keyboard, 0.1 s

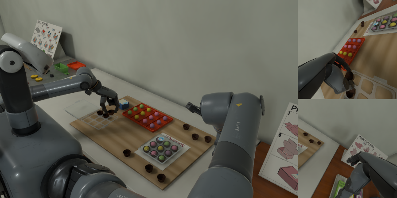R 229 508 583, -1 100 -1, 81 1 59, 96, tips 17 -13 122, 29 106 123, 6 107 125, -18 107 121. L -197 681 1099, 0 100 0, -96 0 -29, 16, tips 18 -24 124, 25 -69 125, 6 -44 71, -13 -41 63. Camera 750, 0 49 87, 100 1 0

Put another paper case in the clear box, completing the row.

L> x3
